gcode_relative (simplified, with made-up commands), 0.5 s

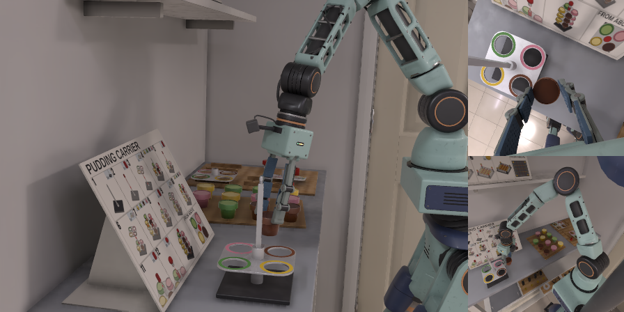R 432 298 132, 17 12 -98, 60 -80 1, 53. Base. Camera 368 1407 474, 13 -97 -20, -99 -14 3

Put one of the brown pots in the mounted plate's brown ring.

G91 G1 X-24.9 Y55.5 Z2.4 A-0.4 B0.0 C5.7 S43.1
